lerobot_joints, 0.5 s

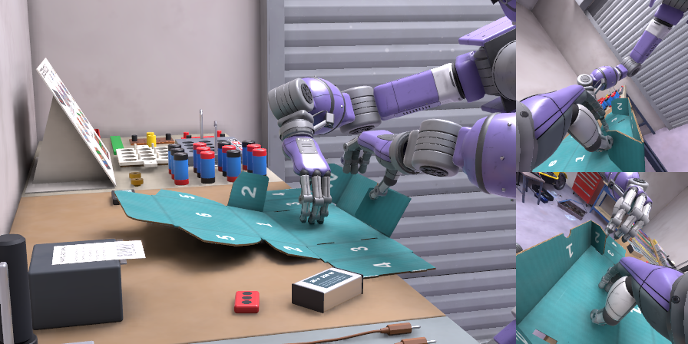R joints 101 31 -63 87 94 -73 -48, 546 -32 838, 7 2 -100, -7 100 1, 44, tips 15 17 124, 21 76 125, 4 77 125, -12 78 122. L joints 97 63 -71 114 138 -32 -66, 473 59 913, 13 -60 -79, -16 77 -62, 42, tips 15 -20 124, 21 -77 125, 4 -77 125, -12 -77 122. Torso joints 311. Base. Camera 945 1241 1197, -22 -95 -21, -97 23 -1
{"right_j1.pos": 100.8, "right_j2.pos": 31.5, "right_j3.pos": -63.3, "right_j4.pos": 87.0, "right_j5.pos": 93.8, "right_j6.pos": -73.1, "right_j7.pos": -48.0, "right_grip.pos": 46, "right_thumb_x.pos": 15.0, "right_thumb_y.pos": 17.2, "right_thumb_z.pos": 123.8, "right_index_x.pos": 21.0, "right_index_y.pos": 75.8, "right_index_z.pos": 125.2, "right_middle_x.pos": 4.1, "right_middle_y.pos": 77.1, "right_middle_z.pos": 125.3, "right_ring_x.pos": -12.4, "right_ring_y.pos": 77.6, "right_ring_z.pos": 121.8, "left_j1.pos": 96.6, "left_j2.pos": 63.3, "left_j3.pos": -71.0, "left_j4.pos": 114.2, "left_j5.pos": 138.4, "left_j6.pos": -32.3, "left_j7.pos": -65.6, "left_grip.pos": 44, "left_thumb_x.pos": 14.9, "left_thumb_y.pos": -19.9, "left_thumb_z.pos": 124.2, "left_index_x.pos": 20.9, "left_index_y.pos": -77.0, "left_index_z.pos": 125.4, "left_middle_x.pos": 4.2, "left_middle_y.pos": -76.8, "left_middle_z.pos": 125.3, "left_ring_x.pos": -12.3, "left_ring_y.pos": -77.4, "left_ring_z.pos": 121.7, "t1.pos": 311.5, "forward.pos": 0.0, "left.pos": 0.0, "turn_left.pos": 0.0}

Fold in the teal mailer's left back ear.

{"right_j1.pos": 100.2, "right_j2.pos": 31.0, "right_j3.pos": -64.1, "right_j4.pos": 86.1, "right_j5.pos": 92.9, "right_j6.pos": -72.7, "right_j7.pos": -48.6, "right_grip.pos": 53, "right_thumb_x.pos": 15.0, "right_thumb_y.pos": 17.0, "right_thumb_z.pos": 124.6, "right_index_x.pos": 21.0, "right_index_y.pos": 87.1, "right_index_z.pos": 126.1, "right_middle_x.pos": 4.1, "right_middle_y.pos": 77.4, "right_middle_z.pos": 125.3, "right_ring_x.pos": -12.4, "right_ring_y.pos": 77.2, "right_ring_z.pos": 121.7, "left_j1.pos": 96.0, "left_j2.pos": 67.8, "left_j3.pos": -66.7, "left_j4.pos": 104.8, "left_j5.pos": 145.9, "left_j6.pos": -42.2, "left_j7.pos": -72.0, "left_grip.pos": 46, "left_thumb_x.pos": 15.2, "left_thumb_y.pos": -17.1, "left_thumb_z.pos": 124.2, "left_index_x.pos": 20.9, "left_index_y.pos": -76.8, "left_index_z.pos": 125.3, "left_middle_x.pos": 3.5, "left_middle_y.pos": -76.2, "left_middle_z.pos": 125.2, "left_ring_x.pos": -12.4, "left_ring_y.pos": -77.0, "left_ring_z.pos": 121.6, "t1.pos": 310.6, "forward.pos": 0.1, "left.pos": 0.1, "turn_left.pos": 0.0}
